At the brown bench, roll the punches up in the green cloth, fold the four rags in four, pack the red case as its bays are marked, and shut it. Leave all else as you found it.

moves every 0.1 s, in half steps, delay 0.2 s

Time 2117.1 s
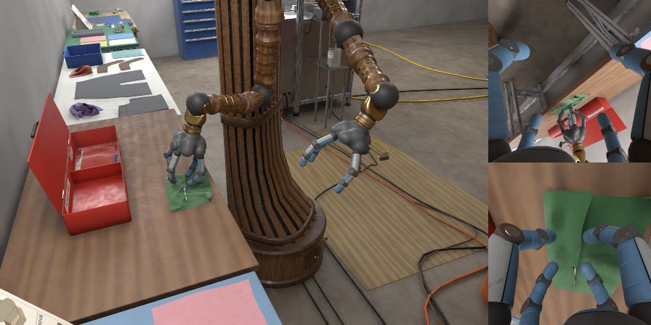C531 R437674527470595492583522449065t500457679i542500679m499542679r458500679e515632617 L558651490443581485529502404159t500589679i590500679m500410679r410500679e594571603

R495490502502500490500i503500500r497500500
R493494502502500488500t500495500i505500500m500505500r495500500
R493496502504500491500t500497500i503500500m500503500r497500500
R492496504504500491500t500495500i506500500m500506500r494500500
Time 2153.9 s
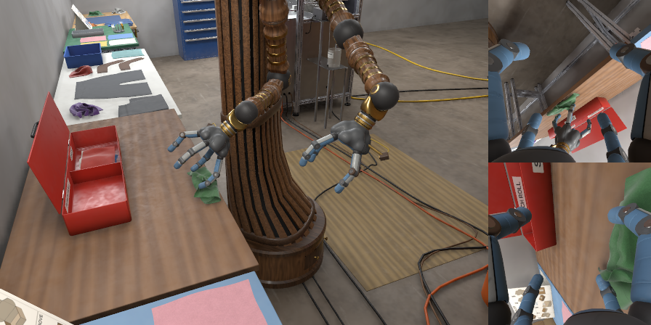C531 R444663524424559472563557448154t500413679i587500679m500587679r414500680e533623642 L558651490443581485529502404159t500589679i590500679m500410679r410500679e594570603

R485502499500500496500t500495499i505500499m500505499r495500499
R484500498501500496500t500498499i503500499m500502499r498500499
R482500496501500496500t500495500i506500500m500506500r494500500
R481498495501500496500t500499500i501500500m500501500r499500500
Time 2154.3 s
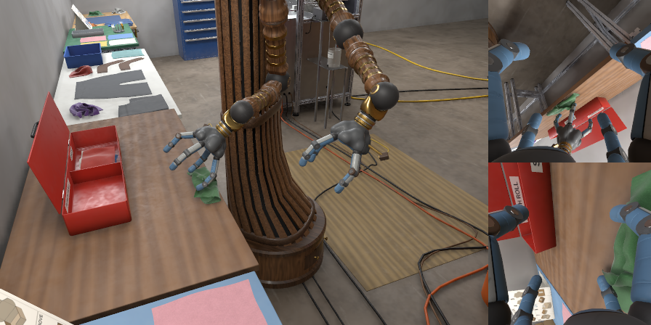C531 R441663523426561472565556448162t500409679i590500679m500591679r409500679e532625639 L558651490443581485529502404159t500589679i590500679m500410679r410500679e594570603

R480498497501500496500t500495500i506500500m500506500r494500500e499510474
R480496497502500494500t500499500i501500500m500501500r499500500e499510474
R490486498503500493500t500498500i502500500m500502500r498500500
R497472501504500489500t500502500i498500500m500498500r502500500
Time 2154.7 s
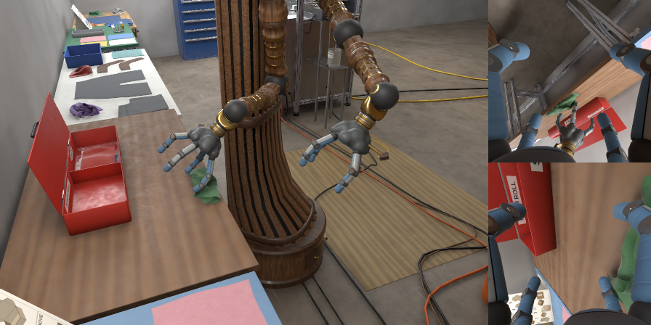C531 R437663521427563473567555449171t500405679i595500679m500595679r405500679e531626635 L558651490443581485529502404159t500589679i590500679m500410679r410500679e594570603

R502468505505500487500t500505501i496500501m500495501r504500501
R504470506503500486500t500503500i498500500m500498500r501500500
R510484508504502484500t500500501m500499500
R515498510507502481500t500503501i494500501m500494501r505500501
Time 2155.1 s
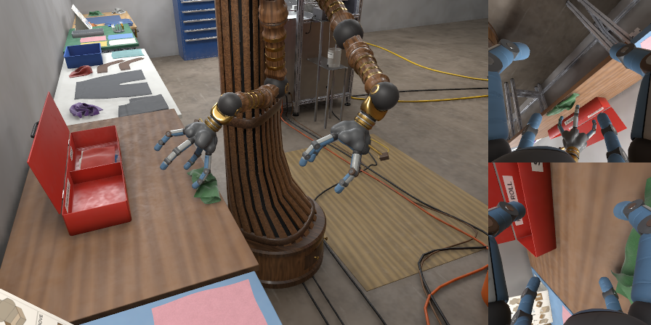C531 R436659521432569475571551451170t500405679i595500679m500595679r405500679e529628631 L558651490443581485529502404159t500589679i590500679m500410679r410500679e594570603

R519504511507500481500t500500499i499500500m500499500r501500500
R520502514507500481500t500503499i497500499m500496499r503500499
R520504516507500481500t500503499i498500499r502500499
R520504514507500481500t500506500i497500499m500496499r505500499
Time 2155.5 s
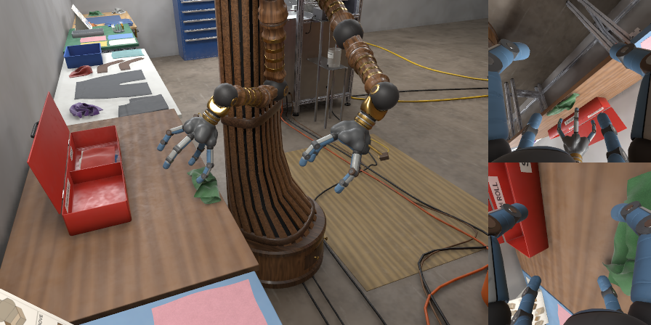C531 R439658523442578478576544453163t500408680i591500680m500591680r408500680e528629627 L558651490443581485529502404159t500589679i590500679m500410679r410500679e594570603

R520504514507500481500t500503500i495500500m500495500r505500500
R520504514507500481500t500505500i495500500m500494500r505500500
R519504513507500481500t500507500i494500500m500494500r505500500
R520504514508500479500t500504500i495500500m500494500r505500500
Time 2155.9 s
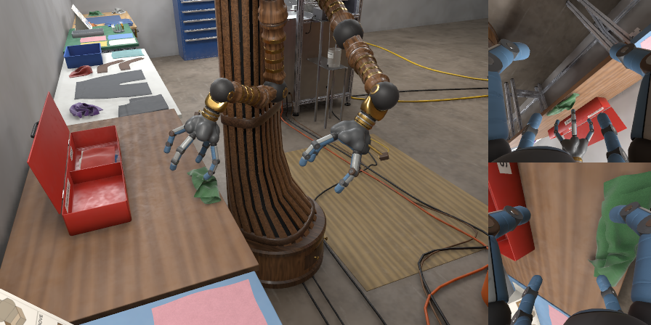C531 R445660526453587482582535455155t500413679i588500679m500587678r412500679e527630624 L558651490443581485529502404159t500589679i590500679m500410679r410500679e594570603

R520504514508500479500t500506500i494500500m500495500r505500500
R519504513507500481500t500503500i494500500m500494500r505500500
R520504514507500481500t500507500i494500500m500495500r505500500
R519504513507500481500t500501500i495500500r505500500
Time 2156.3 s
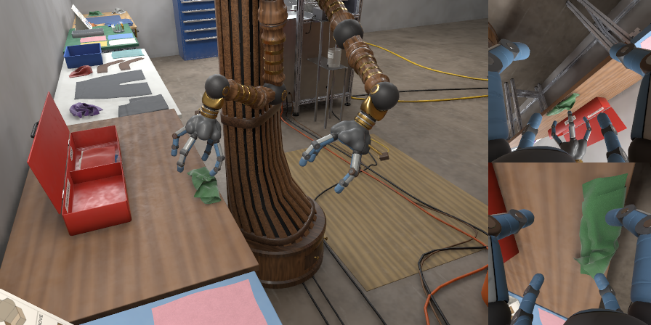C531 R450661528466593487586526457142t500419679i581500679m500580678r418500679e526631620 L558651490443581485529502404159t500589679i590500679m500410679r410500679e594570603

R512502509t500501500r504500500
Rt500501500r503500500
Rt500499500i498500500m500498500
Rt500504500i493500500m500493500r508500500
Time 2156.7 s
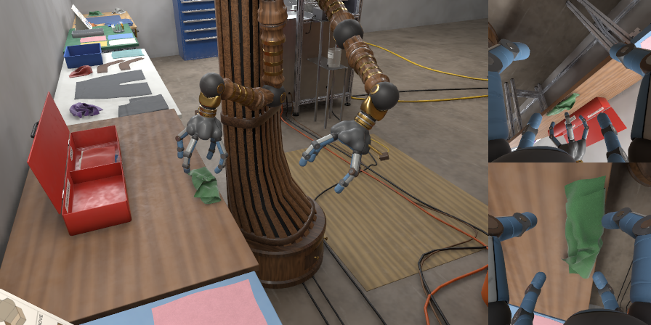C531 R454662530477597491589517458133t500423679i575500679m500575678r423500679e525632617 L558651490443581485529502404159t500589679i590500679m500410679r410500679e594570603

Ri497500500m500497500r503500500
R500502496i497500500m500497500r503500500
R502506490501500503500t500507500i492500500m500491500r508500500
R502508488t500504500i499500500m500498500r502500500
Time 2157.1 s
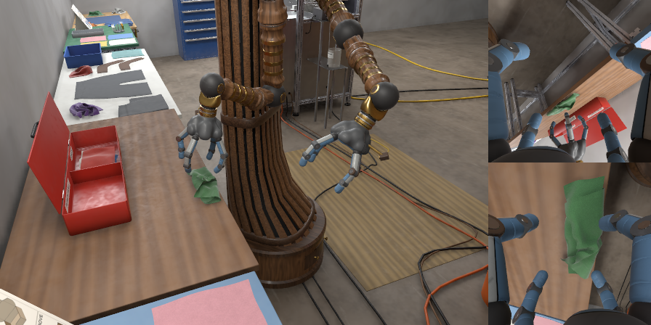C531 R454662530477597491589517457125t500426679i571500679m500571678r429500679e525632617 L558651490443581485529502404159t500589679i590500679m500410679r410500679e594571603

R503506486501500503500t500504500i494500500m500494500r506500500
R501506485501500503500i500500501m500500501r501500500
R500506487500500504500t500502500i496500500m500496500r504500500
R502506488t500507500i490500499m500490499r510500499
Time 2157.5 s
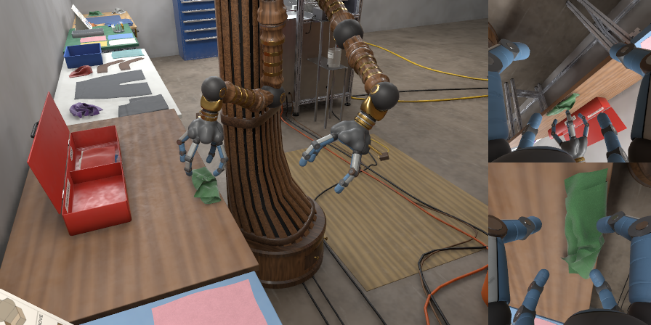C531 R455664527475597492588520458115t500431679i566500679m500566679r434500679e524632615 L558651490443581485529502404159t500589679i590500679m500410679r410500679e594570603

R502506488501500503500t500505500i495500500m500496500r504500500
R502506488501500503500t500505500
R502508488500500504500t500503500i496500500m500496500r504500500
R502508488t500502500i498500500m500498500r502500500
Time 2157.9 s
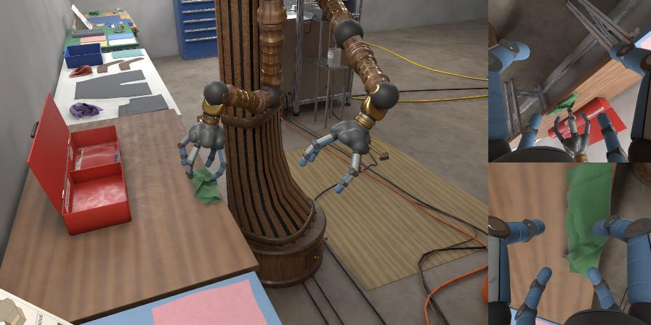C531 R455666524473596493588522458103t500437679i560500679m500560679r440500678e524633614 L558651490443581485529502404159t500589679i590500679m500410679r410500679e594571603

R502506488501500503500t500505500i496500500m500496500r504500500
R502506488501500503500
R500508487500500504500t500501500
R498512493t500504499i492500499m500492499r508500499
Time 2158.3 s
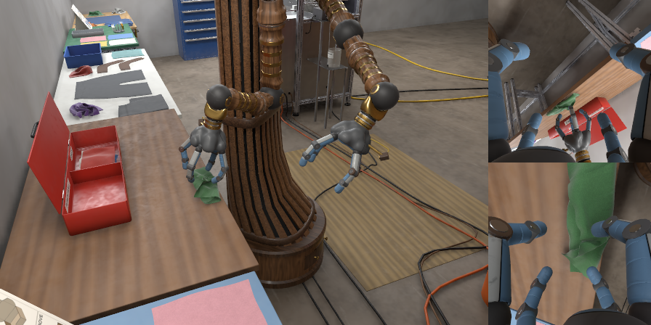C531 R456668521470595494587525458096t500441679i557500679m500557679r443500679e523633612 L558651490443581485529502404159t500589679i590500679m500410679r410500679e594571603

R496516500t500502500i499500500m500499500r501500500
R492518504t500504499i496500499m500496499r504500499
R493518502t500500501i504500501m500503501r497500501e506500496
R495514502
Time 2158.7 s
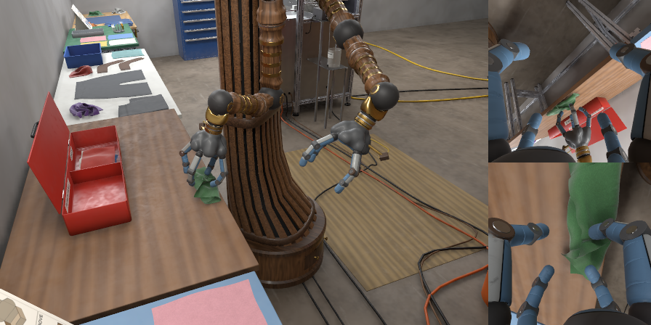C531 R455671519469595495587526458088t500445678i553500679m500553678r447500678e523633612 L558651490443581485529502404159t500589679i590500679m500410679r410500679e594571603

R495510502
R495508502i501500500
R495508502t500498500i502500500m500503500r498500500
R496504500t500497500i503500500r497500500
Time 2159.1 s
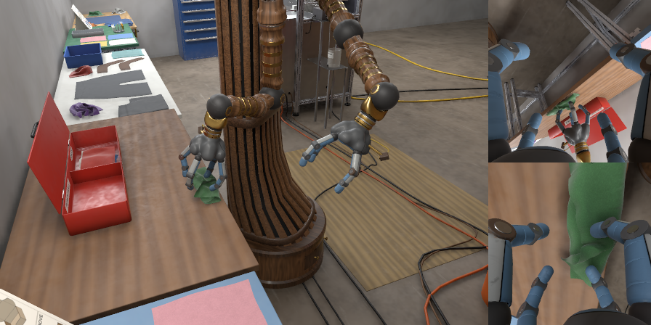C531 R454674519469595495587526458091t500445679i556500679m500555679r445500679e524633612 L558651490443581485529502404159t500589679i590500679m500410679r410500679e594570603

R493500497t500498500i502500500r498500500
R491498496t500496500i505500500m500506500r495500500
R493498497m500506500r496500500
Rm500506500
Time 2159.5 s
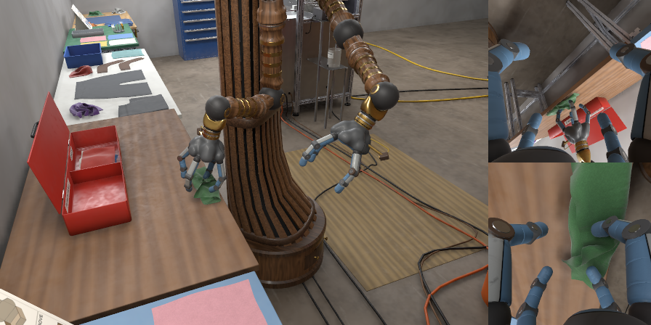C531 R453675518469595495587526458095t500442679i558500679m500557679r442500679e523633611 L558651490443581485529502404159t500589679i590500679m500410679r410500679e594570603

R497500501
Rm500503500
Rm500503500
hold
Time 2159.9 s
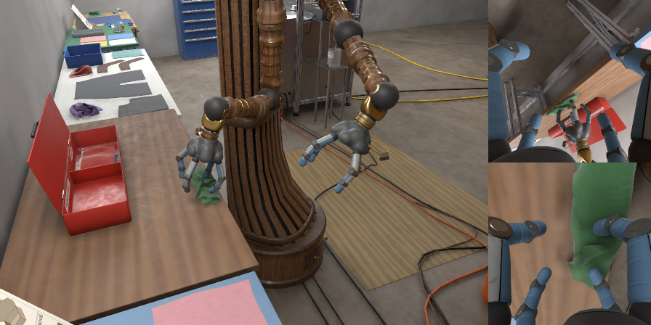C531 R452675518469595495587526458103t500439679i561500679m500562679r439500679e523633610 L558651490443581485529502404159t500589679i590500679m500410679r410500679e594570603

Ri501500499
R497498501t500497500i504500499m500505500r497500500
R494498498t500499500i503500500m500502501r499500500
R493498497t500495500i506500500m500507500r495500500
R493498497t500499500i500500501m499503500r499500500
R491498496t500494500i505500500m499508500r494500500
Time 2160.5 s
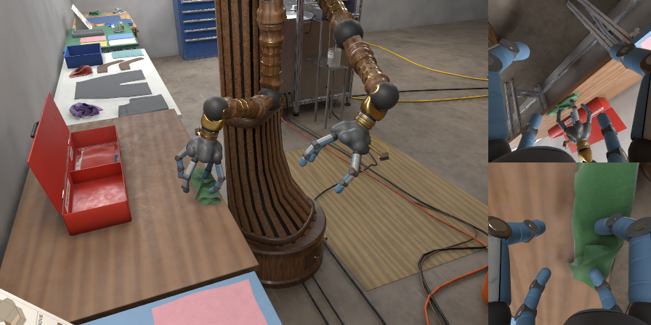C531 R451675517469595495587526458107t500438679i564500679m500565679r438500679e523633610 L558651490443581485529502404159t500589679i590500679m500410679r410500679e594570603

R491498496502500501500t500499500i500499500m499503500r499500500
R491498496t500494500i506500500m499508500r494500500
R491498496t500499500i501500500m500499500r499500500
R493498497t500494500i506500500m500503500r493500500
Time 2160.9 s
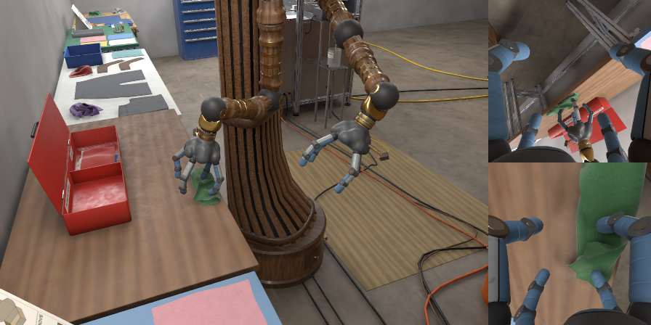C531 R450675516469595495587527458118t500433679i567500679m500571679r434500679e522633607 L558651490443581485529502404159t500589679i590500679m500410679r410500679e594570603

R493498497t500499500i501500500m501497500r498500500
R493496497t500494500i506500500m500503500r493500500
R490496498t500499500i501500500m500499500r499500500
R490498498t500494500i506500500m500505500r494500500
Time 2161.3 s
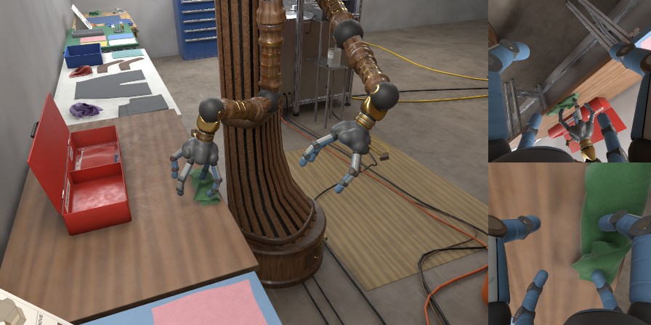C531 R448674515469595495587527458123t500429679i571500679m500572679r429500679e521634605 L558651490443581485529502404159t500589679i590500679m500410679r410500679e594571603

R492498499t500499500i501500500m500501500r499500500
R492498499t500494500i506500500m500506500r494500500
R492498499t500497500i501500500m500501500r499500500
R493498497t500494500i506500500m500506500r494500500
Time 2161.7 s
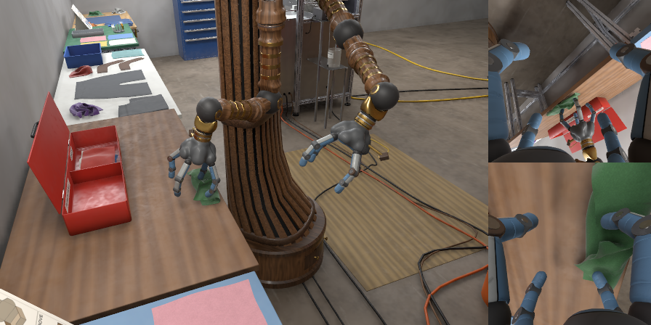C531 R446674514469595495587527458130t500425679i575500679m500575679r425500679e520634604 L558651490443581485529502404159t500589679i590500679m500410679r410500679e594571603

R493498497i502500500m500502500r499500500
R490498498t500495500i507500500m500507500r494500500
R490496498502500501500t500496500i502500500m500502500r498500500
R490496498t500496500i506500500m500506500r494500500
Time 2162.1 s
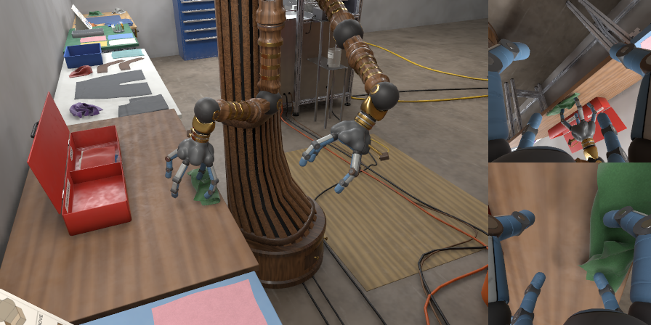C531 R445674513469595496587527458141t500419679i579500679m500579679r421500679e520634602 L558651490443581485529502404159t500589679i590500679m500410679r410500679e594571603

R493498497t500496500i502500500m500502500r497500500
R492498499i505500500m500505500r495500500
R492498499t500493500i509500500m500509500r491500500
R494498500t500493500i509500500m500510500r491500500
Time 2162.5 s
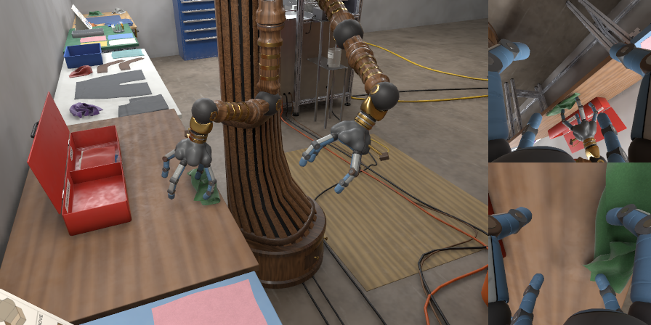C531 R443674512468595497587527459151t500413679i584500679m500584679r416500679e519634600 L558651490443581485529502404159t500589679i590500679m500410679r410500679e594571603

hold
Rr497500499
Rm500501500
Rt500501500i500500499m500499500r501500500
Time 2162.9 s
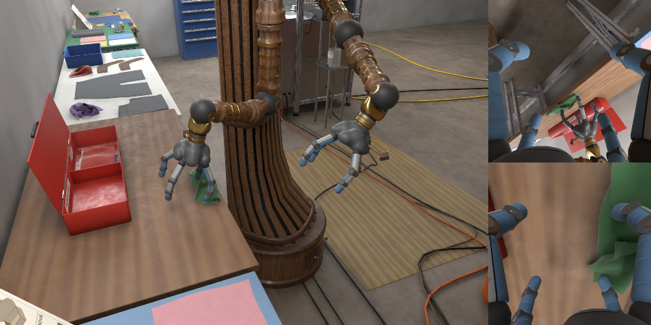C531 R442674511468595497587527459168t500406679i593500679m500594679r407500679e519634599 L558651490443581485529502404159t500589679i590500679m500410679r410500679e594571603

R501492503498500499500r501500500
R502482505496500499500m500501500
R505476508496500499500i498500501m500499500r501500500
R505476508496500499500t500505500i492500501m500493501r507500501
R506482507496502499500t500502500i496500501m500498500r502500500
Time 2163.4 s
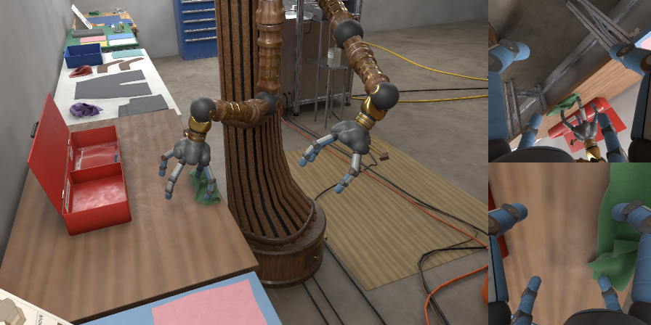C531 R442672512469595495587527458167t500407679i592500678m500593679r407500679e519634599 L558651490443581485529502404159t500589679i590500679m500410679r410500679e594571603

R504492506498504499500t500501500i501500500m500501500r499500500
R502496507500506500500t500502500i496500500m500496500r504500500
R502498507502508501500t500501499i498500499m500499499r502500499
R504498508500506500500t500504500i497500500m500497500r504500500
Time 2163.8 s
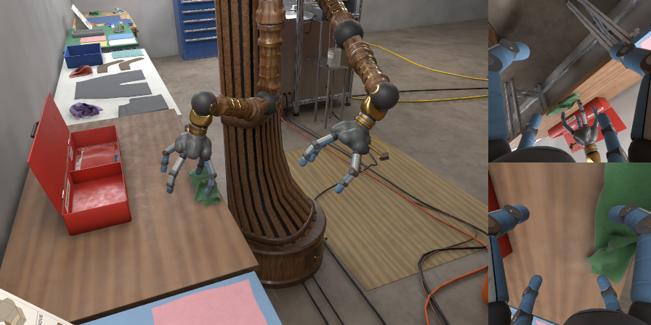C531 R444669513469595494586525456161t500410679i588500679m500591679r410500679e519634600 L558651490443581485529502404159t500589679i590500679m500410679r410500679e594571603

R504498508500506500500t500504500i497500500m500496500r504500500
R503498510500508500500t500504500i495500500r505500500
R502498507500506500500t500503500m500496500
R502498507501506498500t500503500i496500500m500496500r505500500
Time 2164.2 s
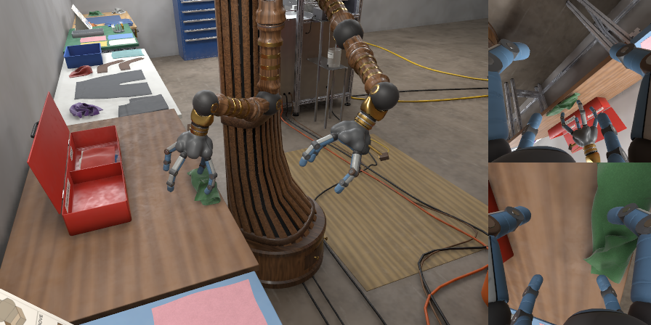C531 R444668514469595496584525452154t500413679i585500679m500587679r414500679e519634601 L558651490443581485529502404159t500589679i590500679m500410679r410500679e594571603

R504496508501506498500t500503500i496500500m500496500r505500500
R503496510502508501500t500503500i495500500m500496500r505500500
R501498509502508501500t500504500m500496500r505500500
R502498507500506500500i495500500m500496500r505500500
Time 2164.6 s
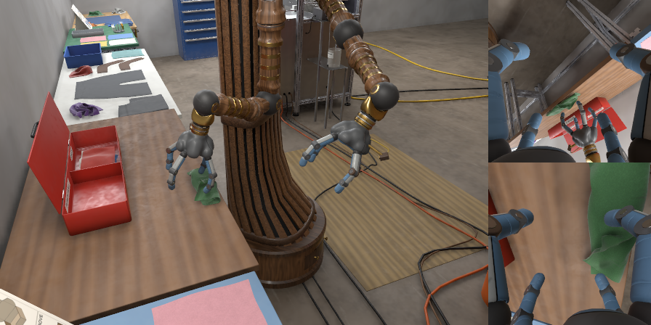C531 R445668515469595497582525448145t500417679i580500679m500582679r420500679e519634601 L558651490443581485529502404159t500589679i590500679m500410679r410500679e594571603

R504496508500506500500t500504500i496500500m500496500r504500500
R504496508500506500500t500508500i495500500m500496500r505500500
R502498507500506500500t500504500i496500500m500496500
R502498507500506500500t500503500i495500500m500495500r505500500
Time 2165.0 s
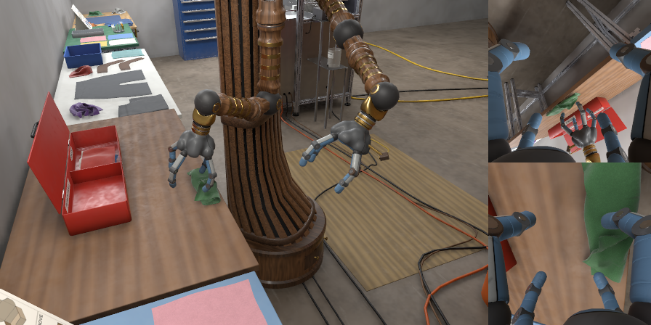C531 R446668516469595500579526444137t500422679i575500679m500578679r425500679e519634601 L558651490443581485529502404159t500589679i590500679m500410679r410500679e594571603

R504498508500506500500t500504500m500495500
R500504506502508501500m500495500
R497512503504508500500t500501500i498500500m500498500r502500500
R493518502506508500500t500504499i492500499m500492499r508500499
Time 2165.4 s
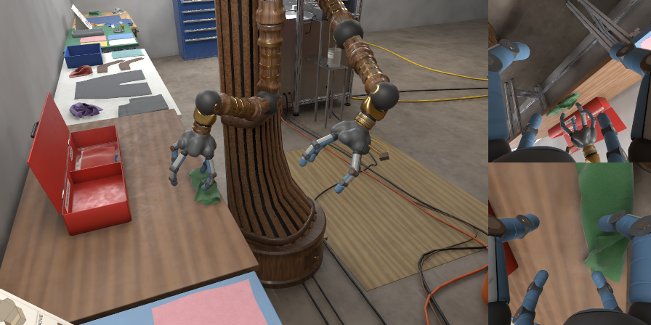C531 R446668517468595501576526440125t500428679i569500679m500573679r430500679e520634601 L558651490443581485529502404159t500589679i590500679m500410679r410500679e594571603

R493522502506506500500t500502500i500500499m500498500r500501500
R495520502506504500500t500501500i502500500r498500500
R497516503504504501500
R499510504
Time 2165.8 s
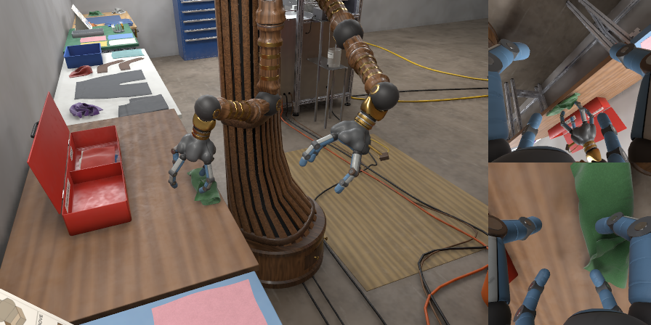C531 R445672518468595507572529437115t500432678i565500678m500567679r435500678e519634599 L558651490443581485529502404159t500589679i590500679m500410679r410500679e594571603

hold
hold
hold
R499506502
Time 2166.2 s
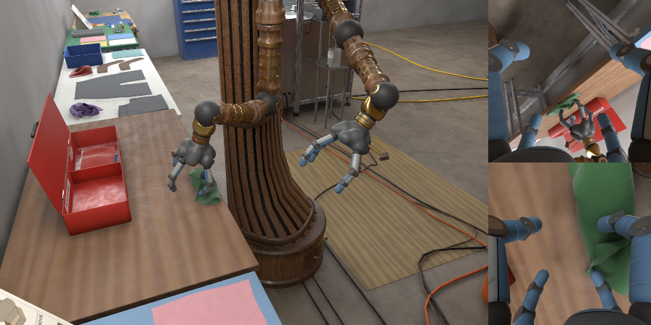C531 R445674518468594510571531437117t500431679i568500679m500568679r432500679e519634598 L558651490443581485529502404159t500589679i590500679m500410679r410500679e594571603

R497510501501502498500t500498500i502500500m500503500r498500500
R496508500501500498500
R494502498500498500500t500498500i503500500m500503500r497500500
R494500498t500497500i505500500m500505500r496500500
R494498498499498502500r498500500
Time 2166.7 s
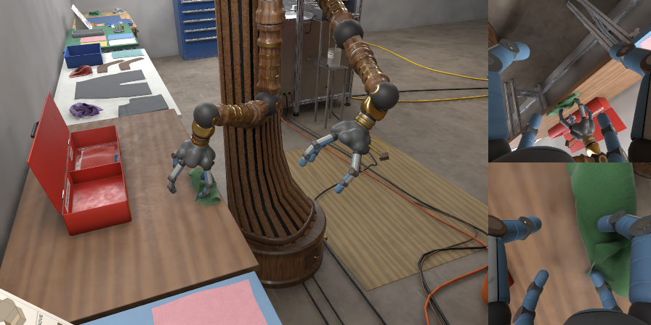C531 R445676518469594510571530437119t500430679i569500679m500569679r430500679e518634598 L558651490443581485529502404159t500589679i590500679m500410679r410500679e594571603

R494498498499496502500t500495500i506500500m500508499r496500500
R494498498t500497500m500505499r498500500
R494498498498498499500t500495500i507500501m500505500r494500500
R494498498498498499500t500498500m500501500r497500500
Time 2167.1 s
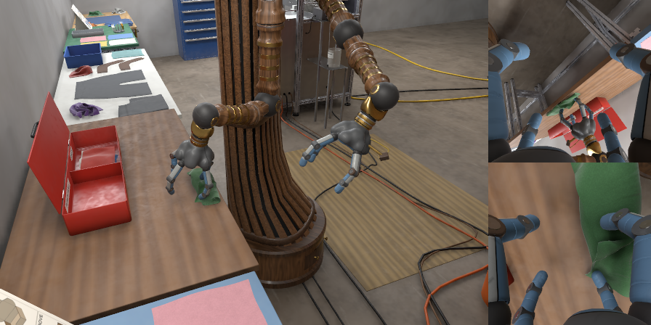C531 R444675516468594510572531438128t500427679i574500678m500574679r427500679e518634597 L558651490443581485529502404159t500589679i590500679m500410679r410500679e594571603

R492498499498496499500t500495500i508500500m500504500r494500500
R492500499t500497500m500502500r497500500
R494500498499498502500t500494500i508500499m500505500r494500500
R494498498499498502500t500498500i505500500m500502500r497500500
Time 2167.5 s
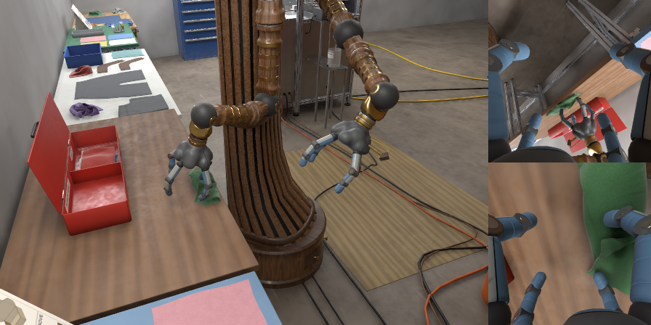C531 R443675515469595509574530439136t500422679i580500679m500578679r422500679e518634596 L558651490443581485529502404159t500589679i590500679m500410679r410500679e594571603

R494498498497496501500t500495500i508500500m500505500r494500500
R494498498t500498500i503501500m500502500r498500500
R494498500t500494500i507500500m500506500r494500500
R493498497497498501500t500498500i503500500m500502500r498500500
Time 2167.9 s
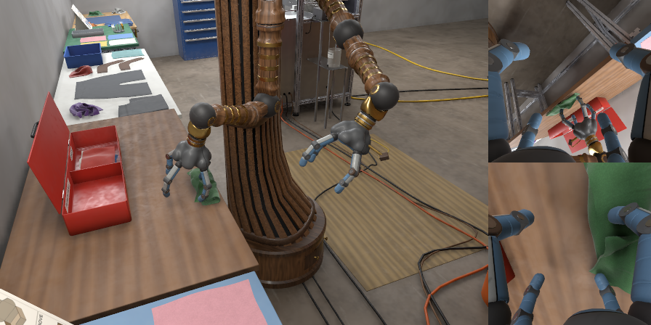C531 R442675514468595508575530441145t500417679i587500679m500582679r417500679e517634595 L558651490443581485529502404159t500589679i590500679m500410679r410500679e594571603

R493498497497496501500t500494500i506500500m500506500r494500500
R494500498t500498500i501500500m500502500r498500500
R494500498500496500500t500494500i505500500m500507500r494500500
R494498498t500498500i501500500m500503500r498500500
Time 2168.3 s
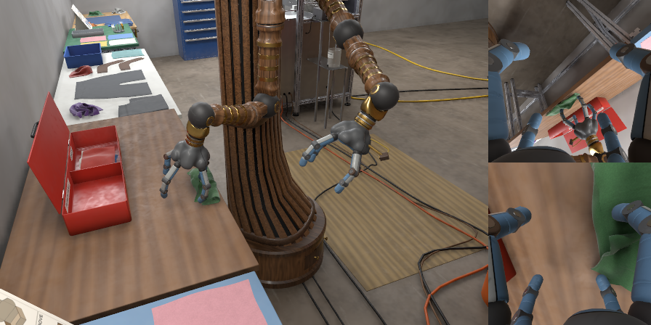C531 R440675513468595506576530442155t500412679i593500678m500587679r413500679e517634594 L558651490443581485529502404159t500589679i590500679m500410679r410500679e594571603

R493498497497498501500t500494500i505500500m500507500r494500500
R493498497497498501500t500498500i500499500m500503500r498500500
R494498498498496499500t500494500i503500501m500506500r493500500
R494498498r495500500
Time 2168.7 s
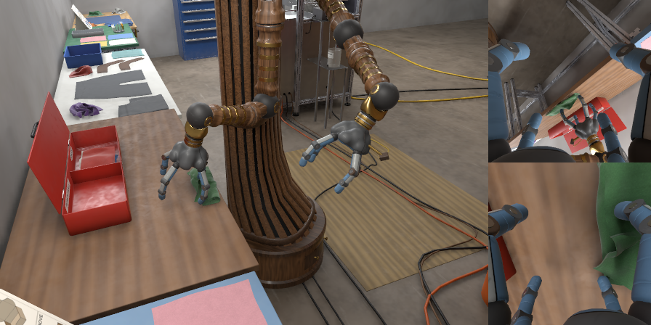C531 R439675512468595506577530443166t500407679i597500678m500592679r408500679e517634593 L558651490443581485529502404159t500589679i590500679m500410679r410500679e594571603

Rm500504500
Ri500499500
hold
Ri499499500
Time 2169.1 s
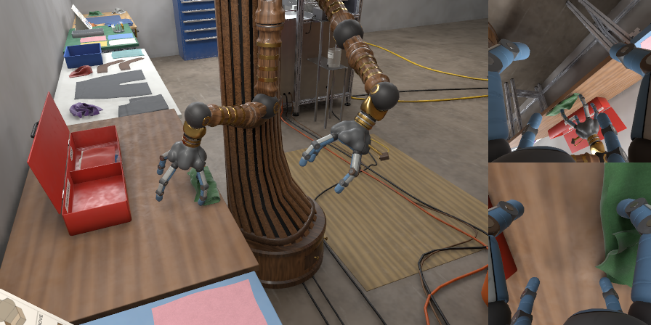C531 R438674511468595505578529444176t500402679i600500679m500598679r402500679e516634592 L558651490443581485529502404159t500589679i590500679m500410679r410500679e594571603

R499498502t500503500i498500500m500498500r502500500
R500488504497498501500i497500501m500497501
R504478508494498500500t500507501i491500502m500491502r509500502
R505476510494498500500t500511502i483500503m500483503r516500503
R503478510494498500500t500502500i498500499m500498499r502500499
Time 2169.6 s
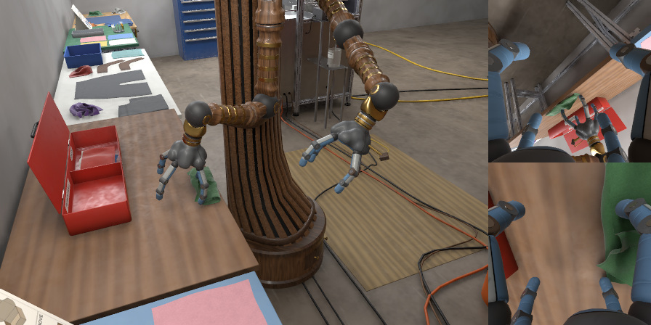C531 R438674511468595504578529444174t500403679i599500679m500597679r403500679e516634592 L558651490443581485529502404159t500589679i590500679m500410679r410500679e594571603

R502486507t500499499i501500498m500501498r499500498
R502494507i502500498m500502498r498500498
R502500507t500502499i498500499
R502500507t500502500m500498500r503500500
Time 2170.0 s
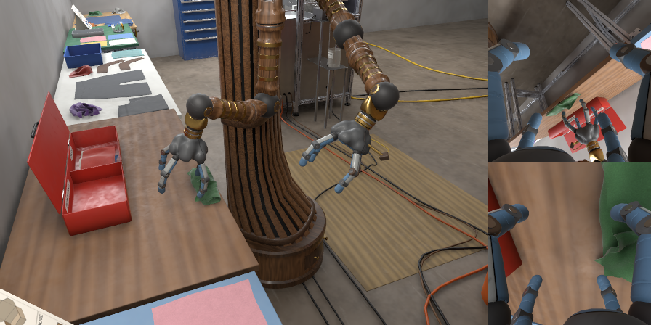C531 R439669513468595500579526444162t500408679i592500679m500590679r410500679e517634595 L558651490443581485529502404159t500589679i590500679m500410679r410500679e594571603

R504498508502500501500t500508501i489500501m500490501r511500501
R504498508t500505500i496500500m500496500r504500500
R504500508i496500500m500497500r503500500
R502500507t500501499i497500499m500497499r502500499
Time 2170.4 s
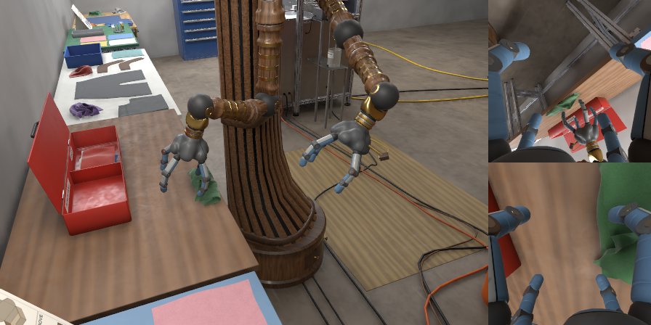C531 R440669514468595500579527444151t500414680i585500679m500584680r417500680e517634596 L558651490443581485529502404159t500589679i590500679m500410679r410500679e594571603

R502498507t500502500i496500500
R502498507t500503500i495500500m500496500r504500500
R504500508501500498500t500505500i496500500m500497500r503500500
R504500508i495500500m500495500r505500500
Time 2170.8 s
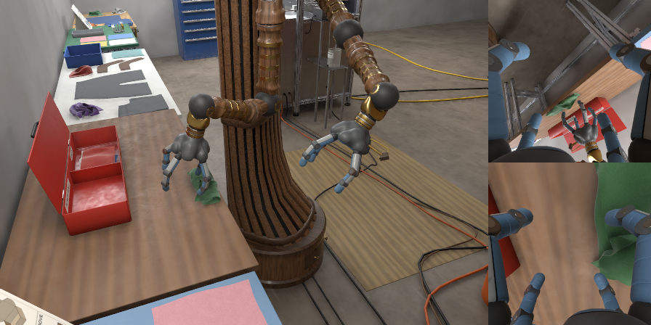C531 R441669515468595501579527444144t500416679i581500679m500580679r420500679e518634597 L558651490443581485529502404159t500589679i590500679m500410679r410500679e594571603

R502498507t500504500i496500500
R502498507502500501500t500503500i495500500m500495500r505500500
R504500508t500503500i496500500m500496500r504500500
R504500508t500505500i495500500m500495500r505500500
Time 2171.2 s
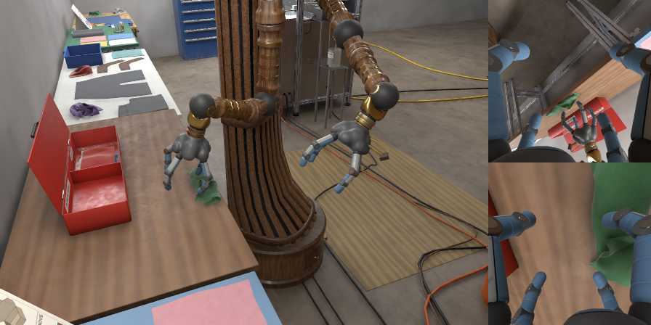C531 R442670516469595501579527445135t500422679i576500679m500576679r424500679e518634598 L558651490443581485529502404159t500589679i590500679m500410679r410500679e594571603

R502498507t500504500i495500500m500495500r505500500
R502498507t500505500i495500500m500495500r505500500
R504500508t500505500i496500500m500496500r505500500
R504502508t500505500i496500500m500496500r504500500
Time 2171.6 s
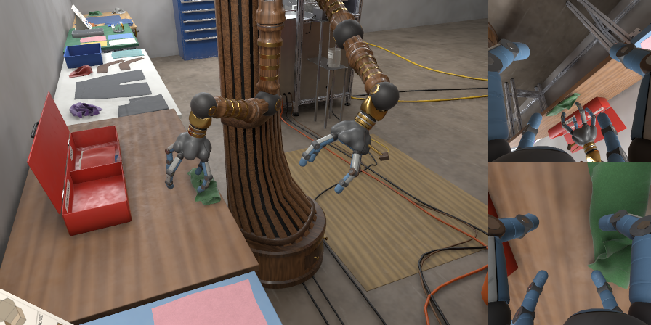C531 R442670517468595502579527445124t500427679i570500679m500570679r430500679e518634599 L558651490443581485529502404159t500589679i590500679m500410679r410500679e594571603

R502508505504500501500t500505500r503500500
R501514503506500502500t500505500i497500500m500497500r503500500
R501516503506500500500t500502500i496500500m500496500r504500500
R500516504506500500500t500507499i488500498m500488498r512500498
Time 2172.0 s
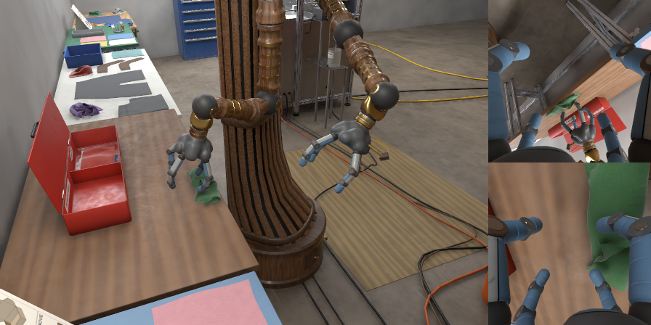C531 R443671518468595503579529445114t500433679i566500679m500566679r434500679e519634600 L558651490443581485529502404159t500589679i590500679m500410679r410500679e594571603

Rt500502500i497500500m500497500r503500500
R499502502i502500500m500502500r497500500
R499498502r494500501
Rt500499500
